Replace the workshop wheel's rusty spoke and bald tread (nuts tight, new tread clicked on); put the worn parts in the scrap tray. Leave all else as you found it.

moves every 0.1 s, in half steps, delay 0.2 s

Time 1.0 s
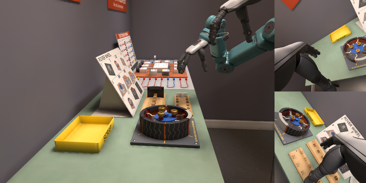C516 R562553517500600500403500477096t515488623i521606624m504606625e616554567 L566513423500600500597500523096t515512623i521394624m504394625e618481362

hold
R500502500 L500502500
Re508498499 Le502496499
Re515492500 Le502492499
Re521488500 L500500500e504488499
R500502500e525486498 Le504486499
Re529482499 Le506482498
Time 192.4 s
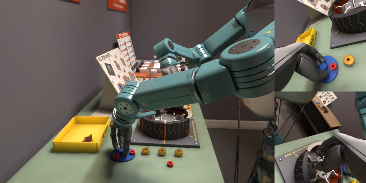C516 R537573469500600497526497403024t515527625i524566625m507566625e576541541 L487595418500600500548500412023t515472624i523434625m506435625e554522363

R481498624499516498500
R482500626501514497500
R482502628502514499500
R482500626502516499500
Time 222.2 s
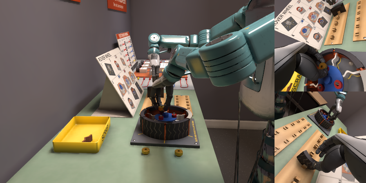C516 R523574561500600500486500401024t515527625i524566625m507566625e592525575 L523577465500600499550499413017t515469624i524437625m506437625e545514374

L497500499500572500500
L498500501500574500500
L498500501499578498500
L498500501499590498500
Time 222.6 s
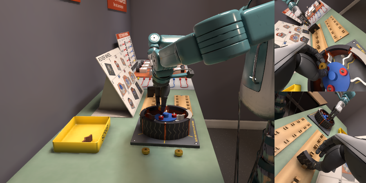C516 R523574561500600500486500401024t515527625i524566625m507566625e592525575 L522577465499600500505500400017t516469624i524437625m506437625e543509376

L500500500500604500500
L501500502500612500500
L501500502500614500500
L501500502498614501500
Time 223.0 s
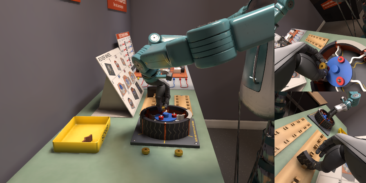C516 R523574561500600500486500401024t515527625i524566625m507566625e592525575 L522577465499600500436500423017t516469624i524437625m506437625e541513394

L501500502498614501500
L501500502496616501500t499487496m500506498
L503500501496616501500
L503498501496614501500
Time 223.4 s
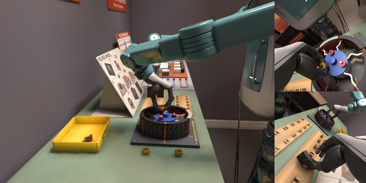C516 R523574561500600500487500401024t515527625i524566625m507566625e592525575 L522577465500600502401500484017t516469624i524437625m506437625e542512414

L503500501496612501500
L503500501496578501500
L502498499498534501500
hold
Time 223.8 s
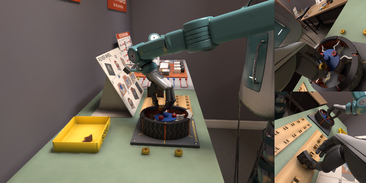C516 R523574561500600500487500401024t515527625i524566625m507566625e592525575 L522577466500600501421499561017t516469624i524437625m506437625e548510432

hold
hold
hold
Lt498489497m500505498
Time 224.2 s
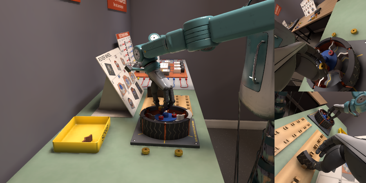C516 R523574561500600500486500401024t515527625i524566625m507566625e592525575 L522577466500600501431499572017t516469624i524437625m506437625e548510433

L500500500500496500500t499495499i499503499m500502499
Lt501500500i500499500m500499500
L501500502500488500500t501501500i500498500m500499500
L501500502500452500500t501501500i500498500m500498500
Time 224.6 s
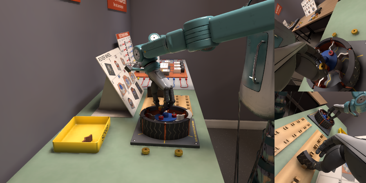C516 R523574561500600500486500401024t515527625i524566625m507566625e592525575 L522577465500600501429500571018t515470624i524437625m506437625e548510433

L500500500500412500500t500502500i500498500m500498500
L499500498500392500500t500502500i500498500m500497500e473510435
L499500498500386500500m500498500
L499500498500386500500
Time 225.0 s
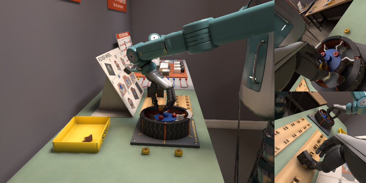C516 R523574562500600500486500401024t515527625i524566625m507566625e592525575 L522577466499600501406499535023t516472624i524434625m506434625e547511431

L499500498502386499500t500501500i500499500m500499500e481522368
L501500497502386499500
L501498497502386499500t500501500i500499500
L501500497502386499500m500499500e513510378
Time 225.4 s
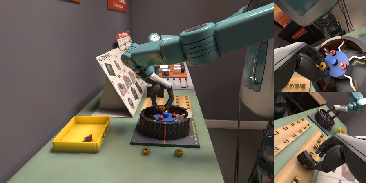C516 R523574561500600500486500401024t515527625i524566625m507566625e592525575 L522577466499600499416498446026t516473624i524433625m506432625e541516401

L500500500502388499500
L502500499502398499500t500501500
L504500499504410501500
L504500499503416501500e517504455
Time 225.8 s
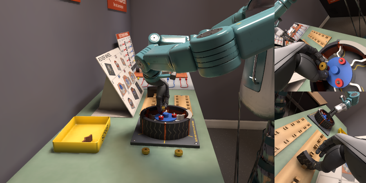C516 R523574561500600500486500401024t515527625i524566625m507566625e592525575 L522577465500600498472498404027t515474624i524432625m506432625e543517384

L503500501502418499500
L501500504502416499500
L503500501500408500500
L500498500501396502500
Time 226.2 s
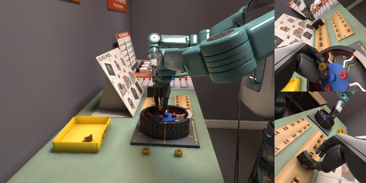C516 R523574561500600500486500401024t515527625i524566625m507566625e592525575 L523577465500600499532499405028t515475624i524432625m506432625e547517374

L498498501501388502500
L499500503501386502500
L499500503501386502500e510550591
L500500500499386503500
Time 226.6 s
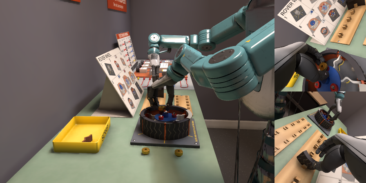C516 R523574561500600500487500401024t515527625i524566625m507566625e592525575 L523577465501600500588499452028t515475624i524432625m506432625e550528378

L502500499498414501500
L504502501497458499500
hold
L500500500
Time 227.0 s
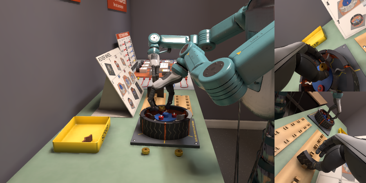C516 R523574562500600500486500401024t515527625i524566625m507566625e592525575 L523577466500600501598500519028t515475624i524432625m506432625e553537396

L500500500498500501500
hold
hold
L499500498500502500500t500497500i500503500m500503500
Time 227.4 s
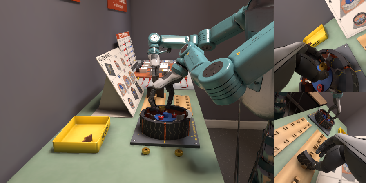C516 R523574561500600500486500401024t515527625i524566625m507566625e592525575 L523577466500600500598500521028t515475624i524432625m506432625e553537398

L500500500500504500500t500496500i500504500m500504500
L498500501500506500500t500496500i500504500m500504500
L500500500500514500500t500496500i500504500m500504500
L500502500500550500500t500501500i500505500m500504500e489480451
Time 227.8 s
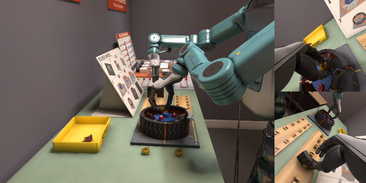C516 R523574561500600500486500401024t515527625i524566625m507566625e592525575 L523577466500600500598500519022t516472624i524435625m506434625e553537398

L500502500500588500500t499500500i499500500m501500500
L499500498500608500500t500494498i499502499m500502498
L501500497499614498500t501487496i499503498m500504498e488448411
L502500499501612497500t501484496i499507498m499506498
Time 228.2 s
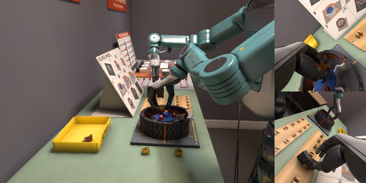C516 R523574561500600500486500401024t515527625i524566625m507566625e592525575 L522577465500600499597500475021t515472624i524437626m507436625e551533389

L500498500501608497500t500486496i499508498m500507498e482434451
L500498500502600499500e476430476
L498498501502588499500
L497498499501582497500
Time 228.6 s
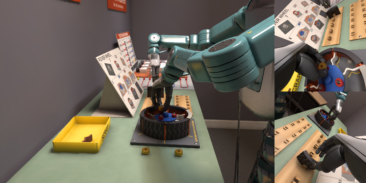C516 R523574561500600500486500401024t515527625i524566625m507566625e592525575 L523578465500600498550499414017t515469624i524437625m506437625e549522374

L498498501502580499500
L498498501502580499500
L498498501500586500500
L498498501500600500500
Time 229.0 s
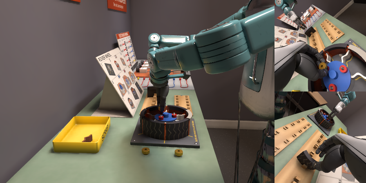C516 R523574561500600500486500401024t515527625i524566625m507566625e592525575 L522577465500600500486500401017t515469624i524437625m507437625e544514378

L501498502500610500500
L501498502500614500500
L501498502498614501500
L501498502498614501500e505476639
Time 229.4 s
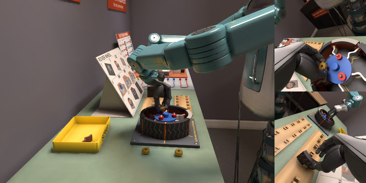C516 R523574561500600500486500401024t515527625i524566625m507566625e592525575 L522578465499600501429500430017t516469624i524437625m507437625e542516391

L501498502498614501500
L501498502496616501500
L500498500496616501500
L502498499496614501500
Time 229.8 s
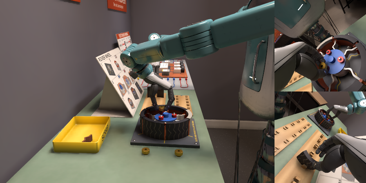C516 R523574561500600500487500401024t515527625i524566625m507566625e592525575 L522578465500600502400500504017t516469624i524437625m507437625e543512418

L502498499496598501500
L500498500496556501500
hold
hold
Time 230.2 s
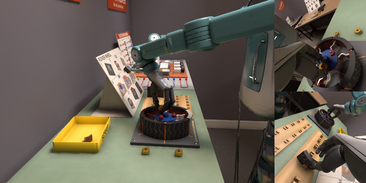C516 R523574561500600500486500401024t515527625i524566625m507566625e592525575 L522578466501600501429500570017t516469624i524437625m507437625e548510433

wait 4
L500496500
hold
hold
Lt501489497i499507498m499506498
L500498500500496500500t500495499i499503499m500502499
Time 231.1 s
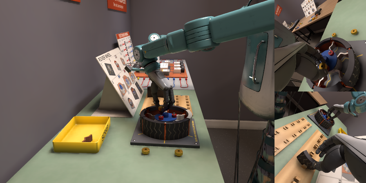C516 R523574561500600500486500401024t515527625i524566625m507566625e592525575 L522577466500600500431500572017t515469624i524437625m507437625e549510434

Lt500501500i500499500m500499500
L500498500500488500500t500501500
L500498500500452500500t500501500i500498500m500498500e494496487
L500500500503412501500t500502500i500498500m500498500
L499500498500392500500t500502500i500497500m500497500
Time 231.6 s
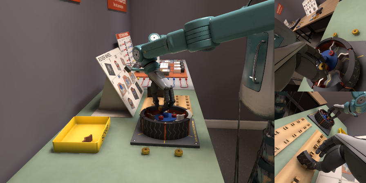C516 R523574561500600500486500401024t515527625i524566625m507566625e592525575 L522577466500600500425500566021t515471624i524436625m507435625e548510434

L499500498502386499500
L500500500502386499500i500498500e470516379
L501500497502386499500t500501500m500499500
L501500497502386499500
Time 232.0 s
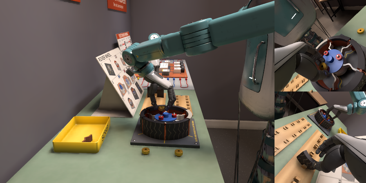C516 R523574561500600500486500401024t515527625i524566625m507566625e592525575 L522577466499600500400499505025t515473624i524433625m507433625e543512421

L502500499502384499500t500501500e504514368
L500498500502384499500
L502500499502388499500t500501500
L502500499504400499500e514490418
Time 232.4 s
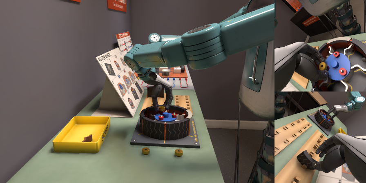C516 R523574561500600500486500401024t515527625i524566625m507566625e592525575 L522577465499600499429498430027t515474624i524432626m507432625e541515394

L503500501504412501500
L503500501503418501500e512494458
L504500501502420499500
L504500501502422499500
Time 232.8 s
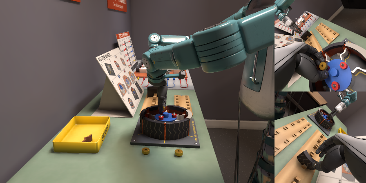C516 R523574561500600500486500401024t515527625i524566625m507566625e592525575 L522577465500600498494498400028t515474624i524432626m507432625e544513377

L503500501502418499500
L499498503501402502500
L497498503501390502500
L497498503501386502500
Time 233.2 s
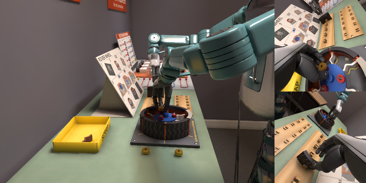C516 R523574561500600500486500401024t515527625i524566625m507566625e592525575 L523577465501600499557499418028t515474624i524432626m507432625e548520375

L498500501501386502500
L500500500501386502500e508546598
L502500499498402501500
L503500501498444501500
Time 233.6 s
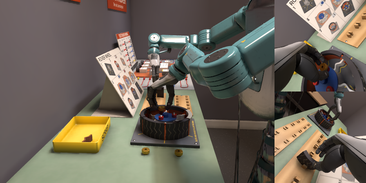C516 R523574561500600500486500401024t515527625i524566625m507566625e592525575 L522577465500600501599500485028t515474624i524432626m507432625e550532390

hold
hold
hold
hold
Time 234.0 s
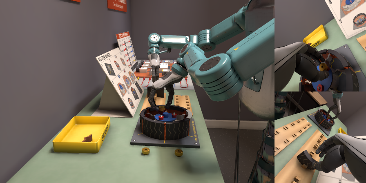C516 R523574562500600500486500401024t515527625i524566625m507566625e592525575 L522577466500600501598500520028t515474624i524432626m507432625e551534397

hold
hold
L500502500
hold
L500502500
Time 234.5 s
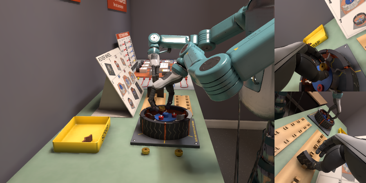C516 R523574561500600500486500401024t515527625i524566625m507566625e592525575 L522577466500600500598500520028t515474624i524432626m507432625e551534397

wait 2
L500500500500502500500t500499500i500502500m500502500
Lt500496500i500506500m500505500
L500500500500504500500m500505500
L500500500500512500500t500496500i500506500m500505500
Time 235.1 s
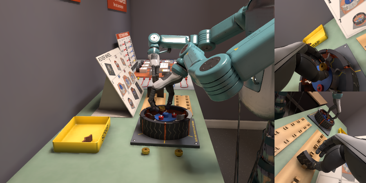C516 R523574561500600500486500401024t515527625i524566625m507566625e592525575 L522577466500600500598500519025t515473624i524434626m507434625e551534397

L500500500498550501500t500501500i500501500m500501500
L500500500497588499500t500495499i499503499m500503499e487462420
L499500498499608498500t501489497i499505498m499505497
L501500497502614499500t501484496i498507498m499507497
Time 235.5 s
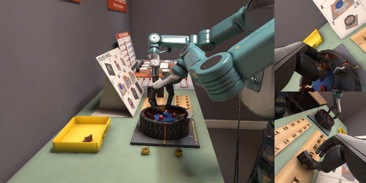C516 R523574562500600500486500401024t515527625i524566625m507566625e592525575 L522577466500600499600500495020t515472624i524437626m507436626e550533393

L502500499502614499500i499507498e490444430
L502500499501610497500i499508498m500507498
L500498500501596497500i499509497e477430480
L500498500502584499500
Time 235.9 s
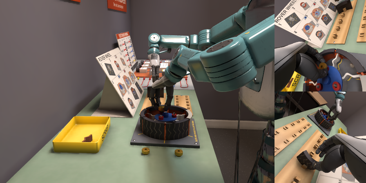C516 R523574561500600500486500401024t515527625i524566625m507566625e592525575 L523578465500600499565499424017t516469624i524438626m506437625e548522376

L497500499502576499500
L497500499500574500500
L497498499500574500500
L498500501500578500500
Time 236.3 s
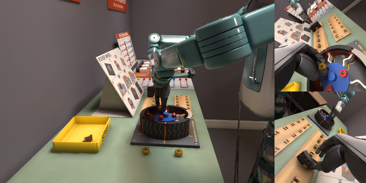C516 R523574562500600500486500401024t515527625i524566625m507566625e592525575 L522578465500600499510499401017t516470624i524438625m506438625e544511375

L498500501500592500500
L500500500500606500500
L500500500499612498500
L500500500499614498500t499486495e493490628
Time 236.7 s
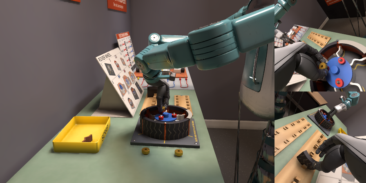C516 R523574561500600500486500401024t515527625i524566625m507566625e592525575 L522578465499600500451500413017t516469624i524438625m506438625e542513384

L500498500498614501500
L501498502498614501500
L501500502498616501500
L501500502498616501500
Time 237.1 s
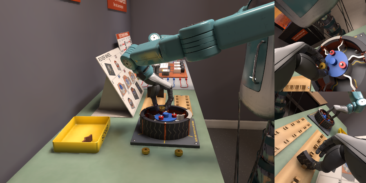C516 R523574561500600500486500401024t515527625i524566625m507566625e592525575 L522578465500600501403500476017t516469624i524438625m506438625e541512408

L501498502497614503500
L501498502497610503500
L501498502496574501500t498487496
hold
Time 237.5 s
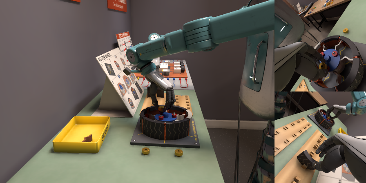C516 R523574561500600500487500401024t515527625i524566625m507566625e592525575 L522578466500600502416499555016t516469624i524438625m506438625e547510431

L500498500498506501500
hold
hold
Lt500493498i499505499m500504498
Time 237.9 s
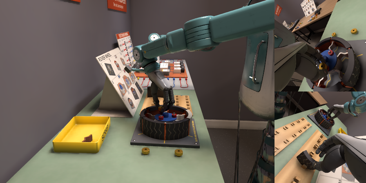C516 R523574561500600500487500401024t515527625i524566625m507566625e592525575 L522578465501600501431500572017t515469624i524438625m506438625e548510434

L501498502500496500500t500499500i500501500m500501500
L501498502500494500500t500501500i500499500m500499500
L501500502500488500500t500501500i500498500m500499500
L500500500500452500500t500502500i500498500m500498500
L500500500500412500500t500503500i500498500m500498500
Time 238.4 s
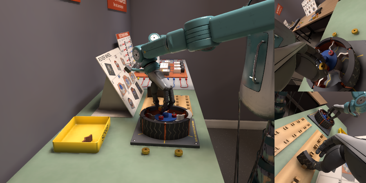C516 R523574561500600500486500401024t515527625i524566625m507566625e592525575 L522578466501600500429500571019t515471624i525437626m506436626e548510434

L499502498500392500500i500498500m500497500e469506430
L499502498500388500500t500501500
L499500496500386500500i500498500m500498500
L501498497500386500500t500501500i499498499
